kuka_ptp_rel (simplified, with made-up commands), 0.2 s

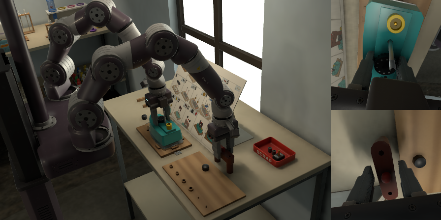R joints 17 35 27 85 0 33 -107, 467 -318 884, 0 0 -100, -100 0 0, 44. L joints -36 25 28 97 0 30 -53, 368 -37 911, 0 0 -100, -100 0 0, 42. Torso joints 718. Base. Camera -113 -1151 1664, 36 79 -51, 88 -46 -10

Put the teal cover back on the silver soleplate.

L: PTP_REL {A1 -0.05, A2 1.48, A3 0.64, A4 -0.74, A5 -0.02, A6 -1.39, A7 0.07}
L: GRIP(31.3)
